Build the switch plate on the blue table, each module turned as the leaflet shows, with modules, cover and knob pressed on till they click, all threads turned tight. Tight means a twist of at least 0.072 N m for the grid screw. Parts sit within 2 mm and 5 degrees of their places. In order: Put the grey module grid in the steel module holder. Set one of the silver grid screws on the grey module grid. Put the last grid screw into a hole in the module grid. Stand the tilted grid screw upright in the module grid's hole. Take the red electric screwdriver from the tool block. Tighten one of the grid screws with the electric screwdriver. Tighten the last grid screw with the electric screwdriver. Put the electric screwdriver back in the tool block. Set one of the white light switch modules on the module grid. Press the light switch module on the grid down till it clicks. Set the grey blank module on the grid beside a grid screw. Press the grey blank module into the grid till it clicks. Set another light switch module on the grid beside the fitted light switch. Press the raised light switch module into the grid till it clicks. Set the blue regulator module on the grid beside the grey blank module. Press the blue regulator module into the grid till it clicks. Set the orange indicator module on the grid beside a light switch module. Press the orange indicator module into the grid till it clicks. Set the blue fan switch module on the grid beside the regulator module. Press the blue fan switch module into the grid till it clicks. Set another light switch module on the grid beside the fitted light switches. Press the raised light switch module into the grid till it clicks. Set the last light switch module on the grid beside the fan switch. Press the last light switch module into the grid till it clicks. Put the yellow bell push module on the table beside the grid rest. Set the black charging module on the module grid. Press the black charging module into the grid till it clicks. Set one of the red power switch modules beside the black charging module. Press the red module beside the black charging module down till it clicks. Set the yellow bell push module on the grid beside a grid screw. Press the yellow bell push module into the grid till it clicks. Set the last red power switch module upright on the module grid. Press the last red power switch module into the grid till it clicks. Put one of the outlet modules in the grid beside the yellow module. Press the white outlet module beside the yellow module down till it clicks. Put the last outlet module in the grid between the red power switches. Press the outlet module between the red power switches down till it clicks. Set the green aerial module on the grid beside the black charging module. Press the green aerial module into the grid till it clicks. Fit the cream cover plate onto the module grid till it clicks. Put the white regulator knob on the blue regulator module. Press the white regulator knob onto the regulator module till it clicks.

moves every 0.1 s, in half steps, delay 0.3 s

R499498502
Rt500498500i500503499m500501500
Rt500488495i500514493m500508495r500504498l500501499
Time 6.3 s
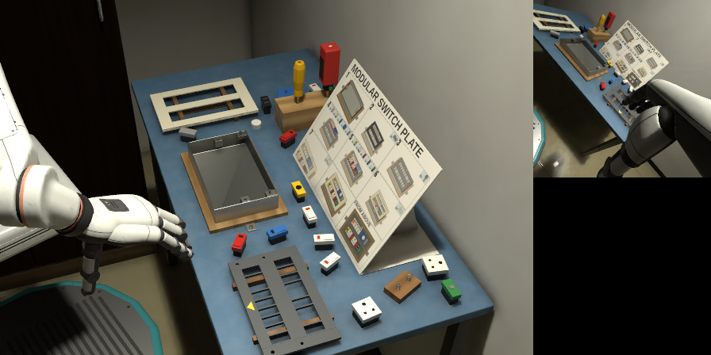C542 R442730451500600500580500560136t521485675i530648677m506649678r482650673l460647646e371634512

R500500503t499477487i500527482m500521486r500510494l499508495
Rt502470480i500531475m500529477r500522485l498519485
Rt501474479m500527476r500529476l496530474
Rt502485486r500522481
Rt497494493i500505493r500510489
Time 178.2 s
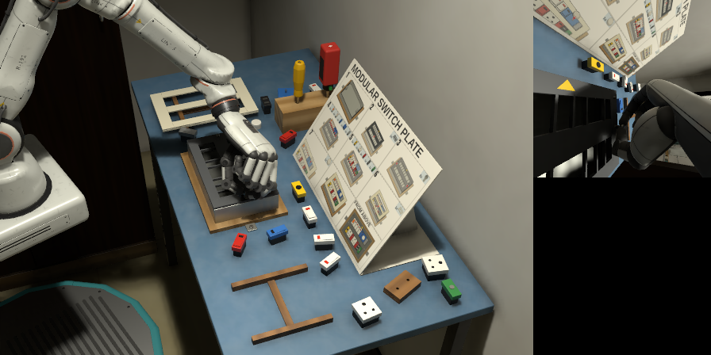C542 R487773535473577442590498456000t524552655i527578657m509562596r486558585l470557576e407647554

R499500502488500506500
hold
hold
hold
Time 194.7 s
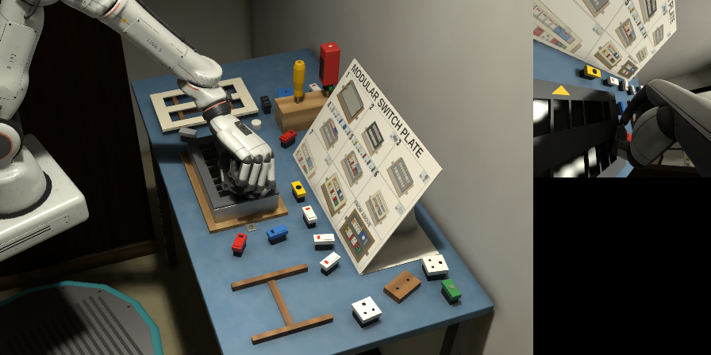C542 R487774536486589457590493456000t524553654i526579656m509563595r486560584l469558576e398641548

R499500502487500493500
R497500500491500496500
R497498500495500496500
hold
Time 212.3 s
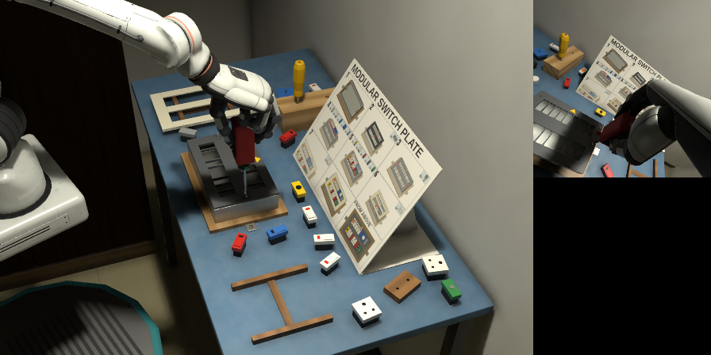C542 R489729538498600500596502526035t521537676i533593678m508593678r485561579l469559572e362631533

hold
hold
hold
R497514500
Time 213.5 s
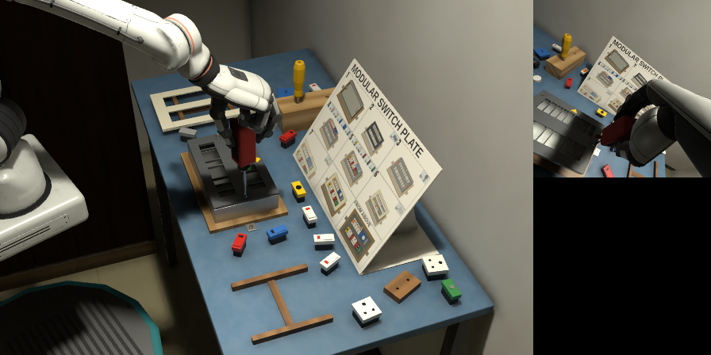C542 R489729539499600500596502529034t510536675i534588677m510595678r485561579l469559572e362631533

R500498500500502500500
R498498499500488500500t522545484i497484494m497475490
R498498499500476500500
R499498502500470500500t521545484i497483494
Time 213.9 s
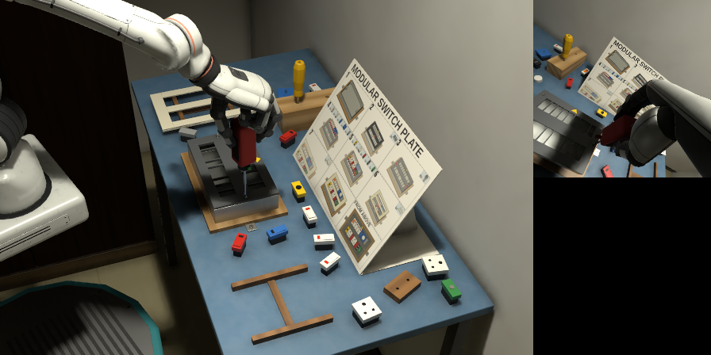C542 R489729539498600500595502530035t512536675i534589677m510595678r485561579l469559572e363631533

R499498502500474500500
R499498502501482498500i497481494m499478491
R499498502501488498500
R499494502500496500500t512545484i497479493
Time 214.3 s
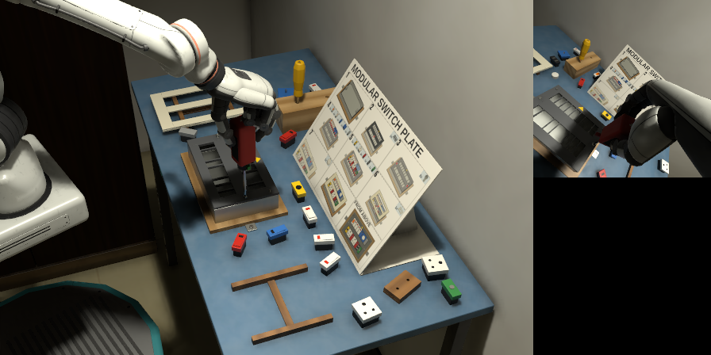C542 R489729539498600499586502551035t521535676i534591678m508593677r485561579l469559572e367631532

R499486502
R499470502
R496454509501504498500
R486438539501510498500t502543484m500480491
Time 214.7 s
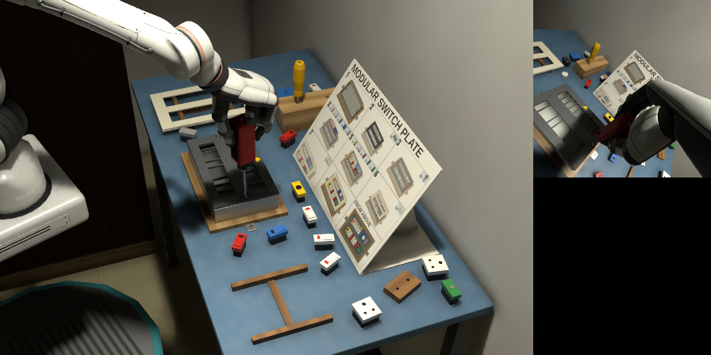C542 R489729539498600499582502557035t524536676i533592678m508592678r485561579l469559572e369631532

R477426572500514497500
R467468597499516502500
R466492609499518502500
R465494613500518500500
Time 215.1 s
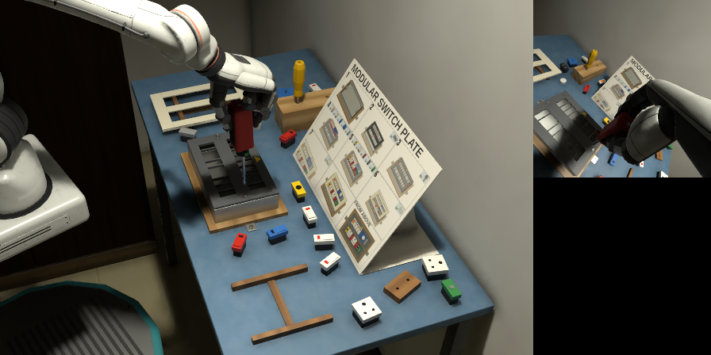C542 R487719547499600499585501552035t526536677i533593678m509592678r485561579l469559572e361630533

R464492610502518501500
R464494607502518501500t503543485
R466500604503518500500
R469510596503516500500
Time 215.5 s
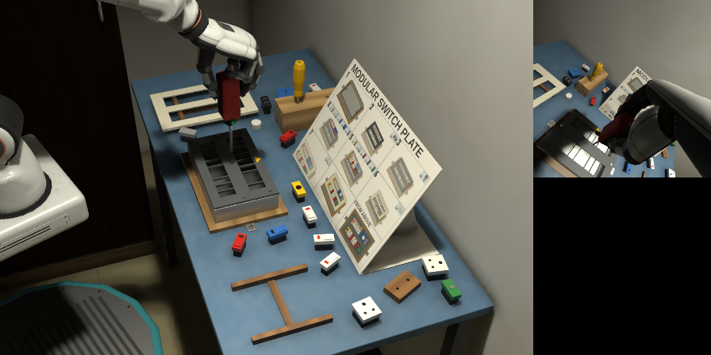C542 R479718571498600498592503540035t524536676i533593678m509592678r485561579l469559572e354631532

R476520577502512501500
R487528545
R495526514t504543484
R498514499
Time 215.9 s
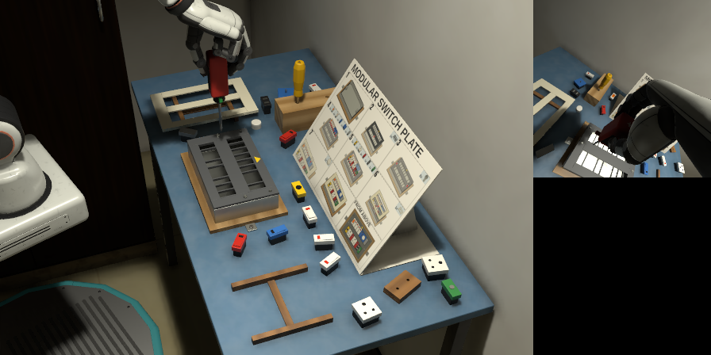C542 R473721592498600498596503529035t524536677i533593678m509592678r485561579l469559572e355631531

R498502496503502500500
hold
hold
R498500496503500500500
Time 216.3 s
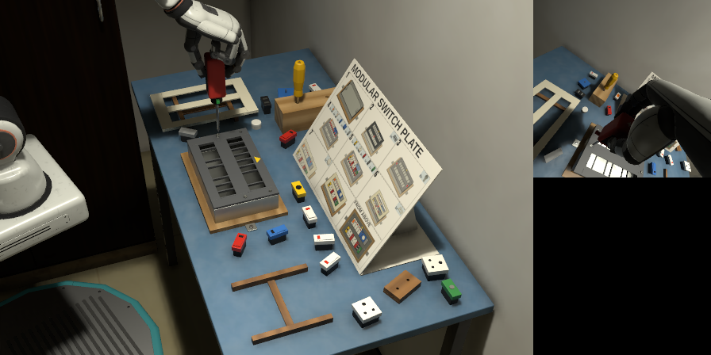C542 R472725594498600499596503528035t524536676i533593678m509592678r485561579l469559572e357631531

R496502495504502498500
R496504495503502500500
R500504497t505543484
R501504498
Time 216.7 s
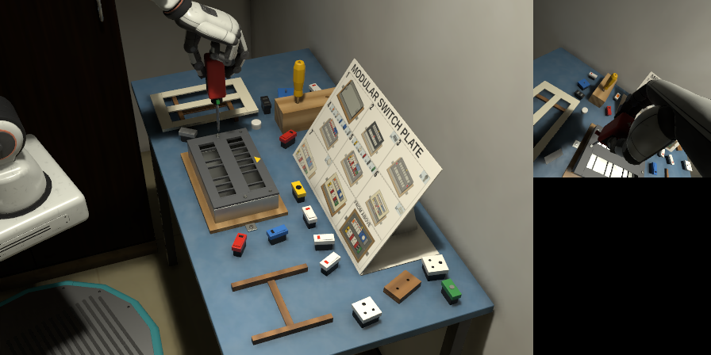C542 R472725593498600501596501527035t525536676i533593678m509592678r485561579l469559572e356631531

R498502499
R498504499
R498504499
R500506497
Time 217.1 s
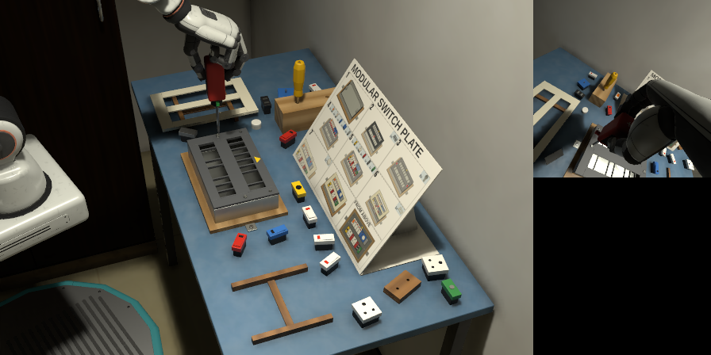C542 R472727593498600501596502527035t525536676i534593678m509592678r485561579l469559572e356631531

R500508497
hold
R498508499
hold
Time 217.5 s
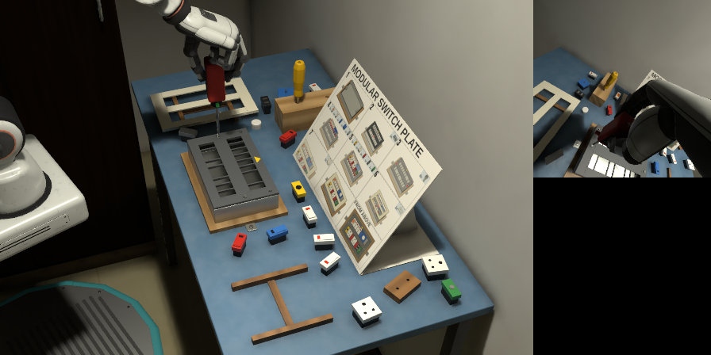C542 R472727593498600501596501527035t526536676i534593678m509592678r485561579l469559572e356631531

hold
hold
hold
hold
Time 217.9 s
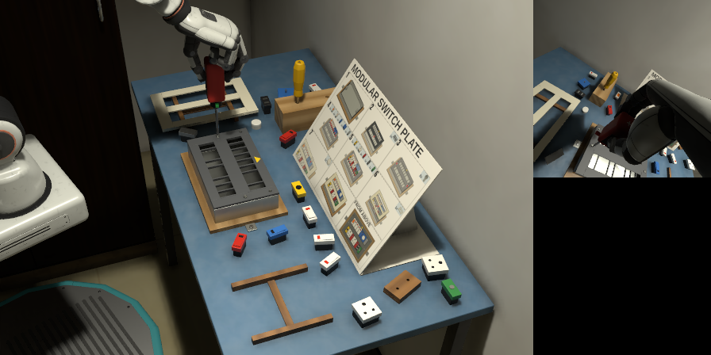C542 R472727593498600501596502527035t526536676i534593678m509592678r485561579l469559572e356631531

hold
R500510497
R500512497
R498514499
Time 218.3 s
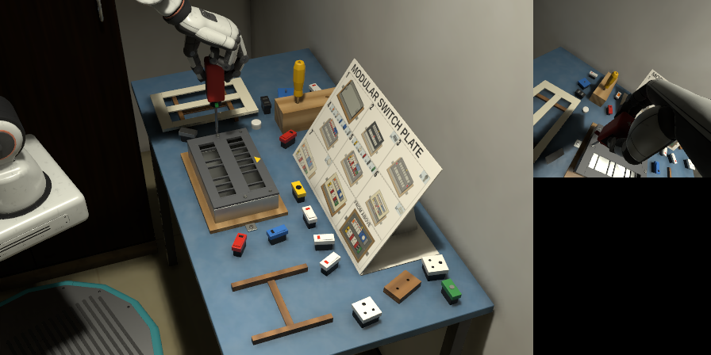C542 R472727593498600501596502527035t526536676i534593678m509592678r485561579l469559572e356631531

hold
R497514498
R500514497500502500500t505543484m498479490
R500516497
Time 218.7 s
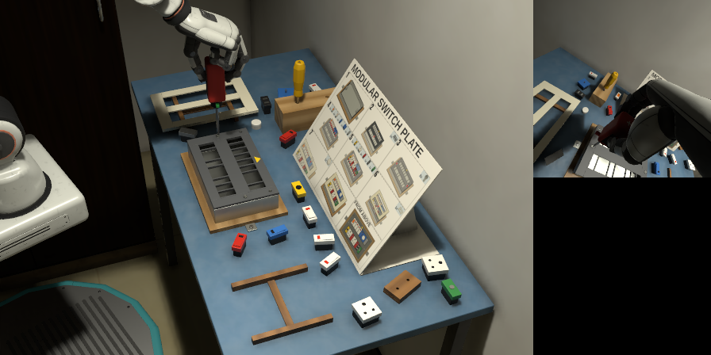C542 R472728593498600501596501527035t526537676i534594678m509592678r485561579l469559572e356631531

hold
Rm499481491
hold
Rt502542485
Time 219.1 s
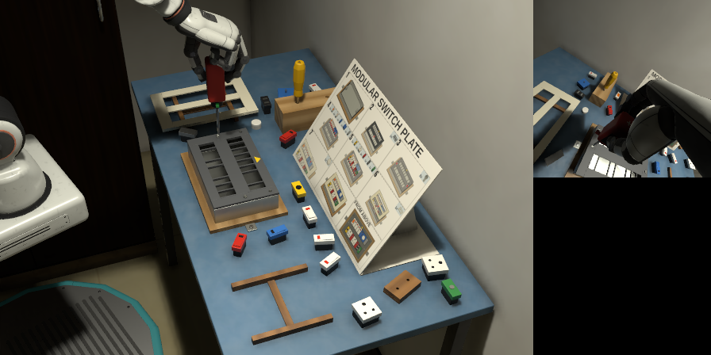C542 R472728593498600502597501526035t528537676i533594678m508591677r485561579l469559572e356631531

hold
R498516496
hold
hold
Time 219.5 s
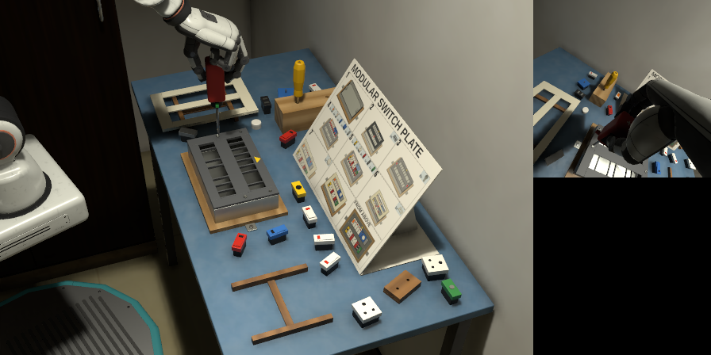C542 R472728593498600502597501526035t528537676i533594678m508591677r485561579l469559572e356631531

hold
Rt501542485m500481492
R497516498
hold
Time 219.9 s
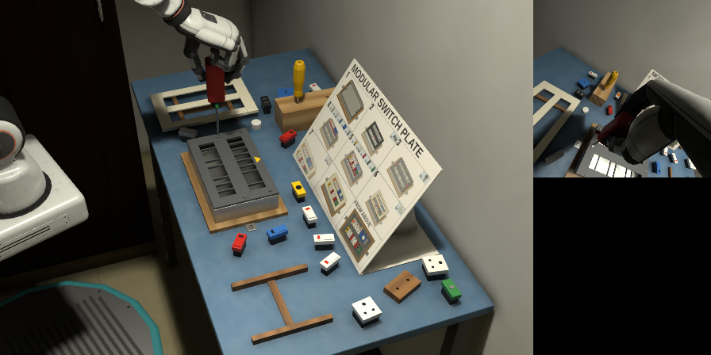C542 R472728593498600502597501526035t528537676i533594678m508591677r485561579l469559572e357631531

R500516497
R498516496500502500500
hold
R497516498t500542485
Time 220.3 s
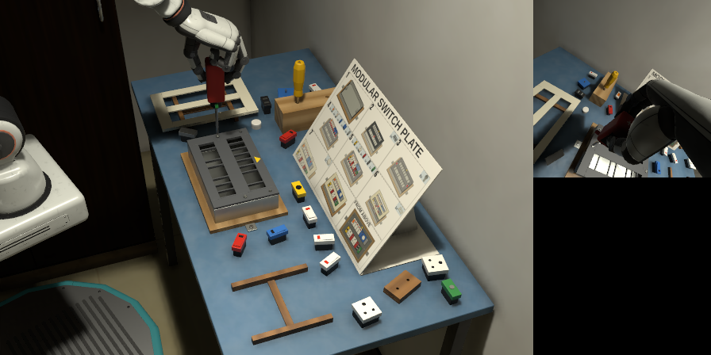C542 R472728593498600502597501526035t528537676i533594678m509592677r485561579l469559572e357631532

hold
R497518498
hold
hold
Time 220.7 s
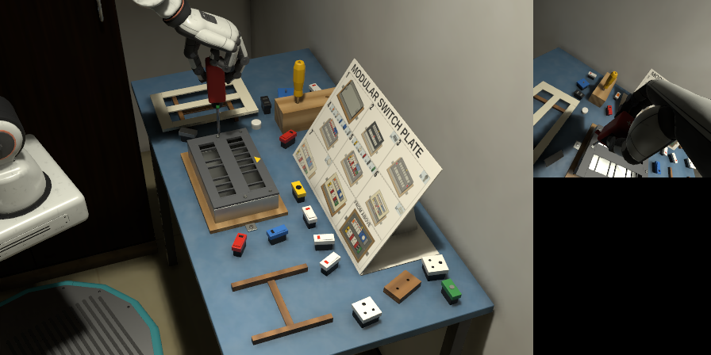C542 R472728593499600502597501525035t527537676i533594678m509592677r485561579l469559572e356631531

hold
hold
R497516498499502502500
hold
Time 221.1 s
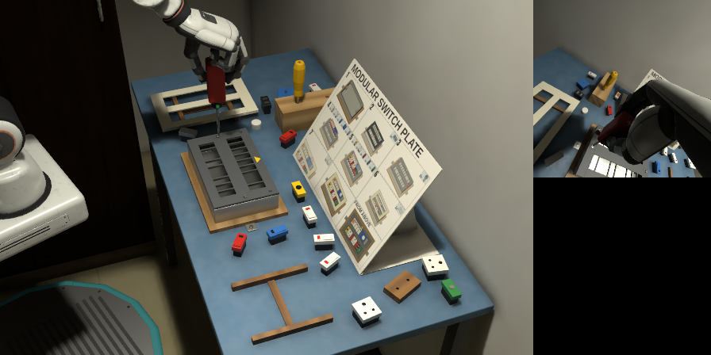C542 R472728593499600502597501525035t527537676i533594678m509592677r485561579l469559572e356631531

hold
R497518498
hold
hold
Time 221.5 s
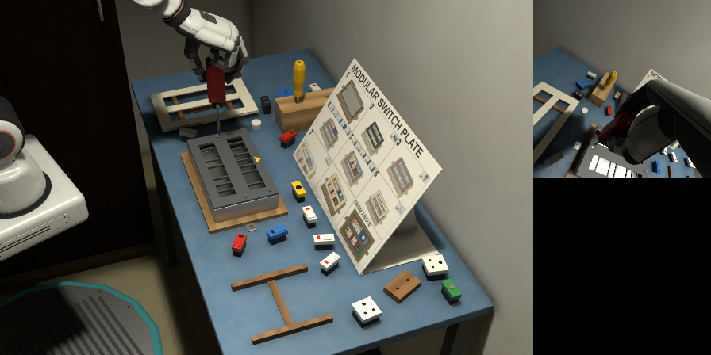C542 R472728593499600502597501525035t527537676i533594678m509592677r485561579l469559572e356631531

hold
hold
hold
Rt499542485
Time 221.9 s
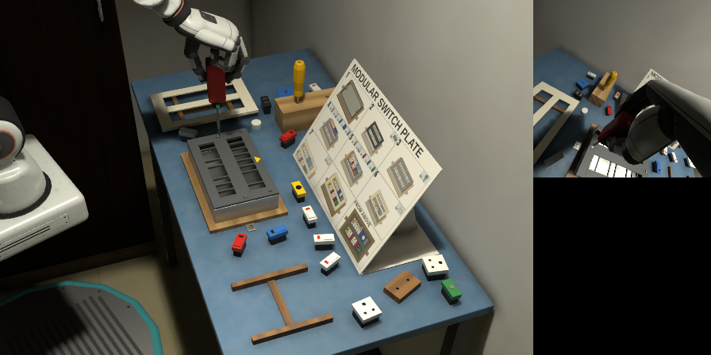C542 R472728593499600502597501525035t527537676i533594678m509592677r485561579l469559572e357631531

hold
hold
R496516495499502502500
hold
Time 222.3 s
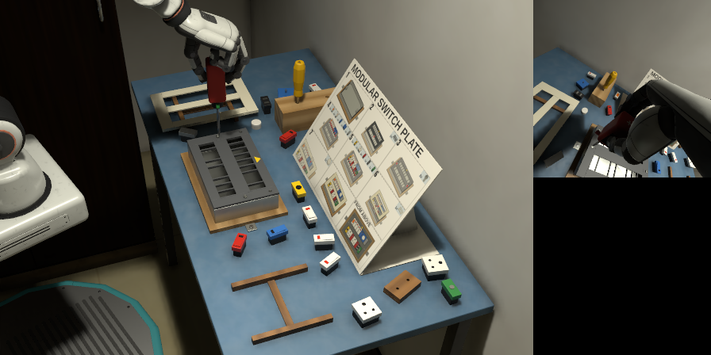C542 R472728593499600502597501525035t526537676i533594678m509592678r485561579l469559572e357631531

R497518498
hold
hold
hold
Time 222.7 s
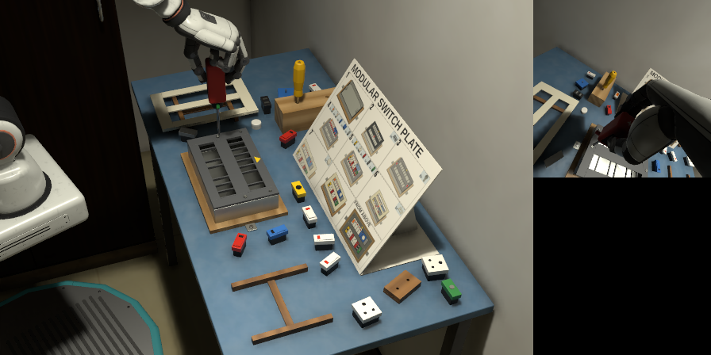C542 R472728593499600502597501524035t526537676i533594678m509592678r485561579l469559572e356631531

hold
hold
hold
hold
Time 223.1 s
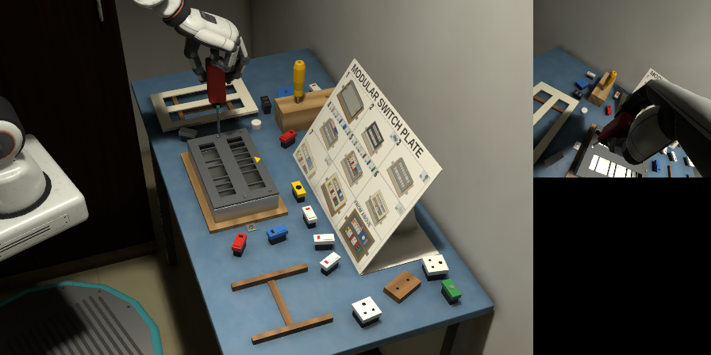C542 R472728593499600502597501524035t526537676i533594678m509592678r485561579l469559572e357631531

R497516498
hold
R497518498
R497518498499502502500
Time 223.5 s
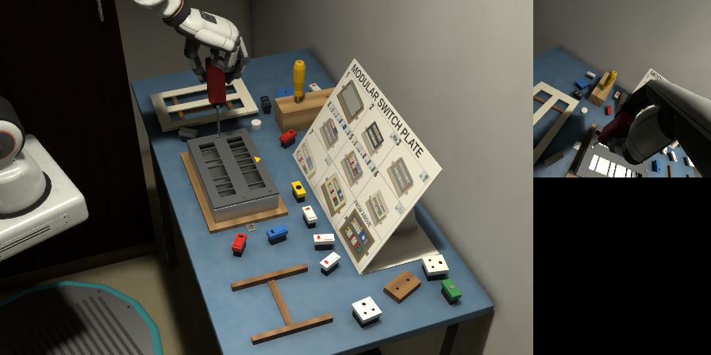C542 R472728593499600502597501524035t526537676i533594678m509592678r485561579l469559572e357631531

hold
hold
hold
hold
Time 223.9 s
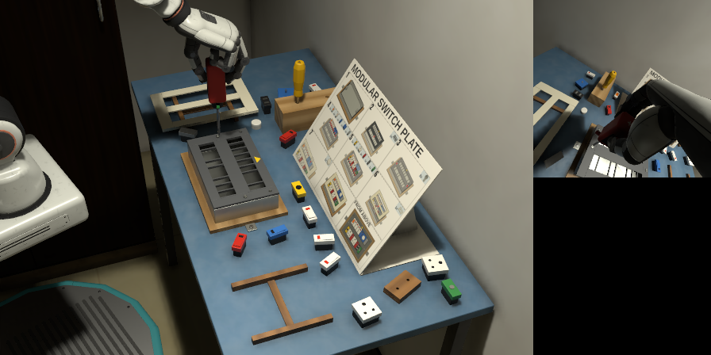C542 R472728593499600502597501523035t526537676i533594678m509592678r485561579l469559572e357631531

hold
hold
hold
hold
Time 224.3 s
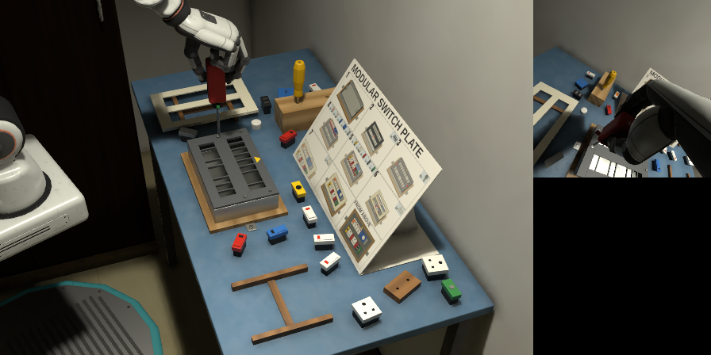C542 R472728593499600502597501523035t526537676i533594678m509592678r485561579l469559572e357631531

hold
hold
hold
Rt502541485i498477492
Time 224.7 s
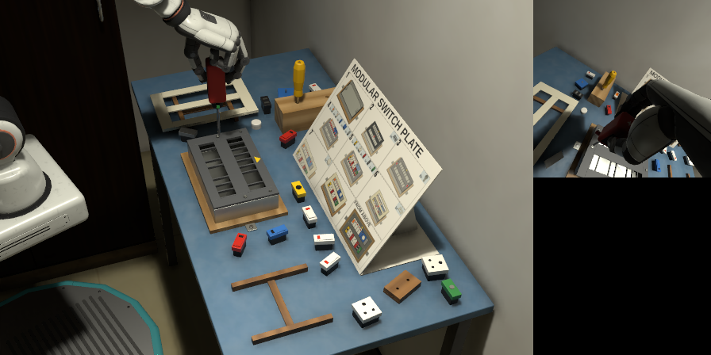C542 R472728593499600502597501523035t526537676i533594678m509592678r485561579l469559572e357631531

hold
hold
hold
hold
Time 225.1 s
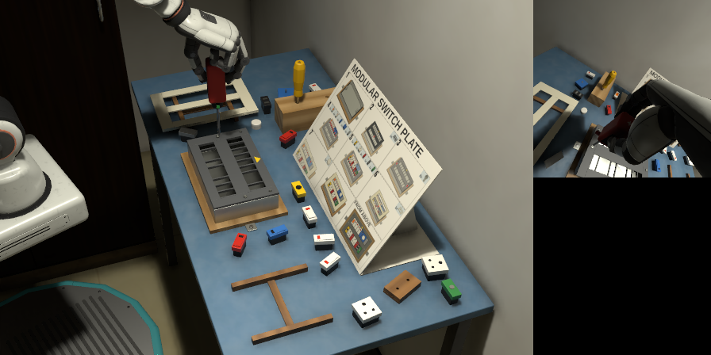C542 R472728593499600502597501523035t526536676i534593678m509592677r485561579l469559572e357631531

hold
R497516498499502502500
hold
R497518498
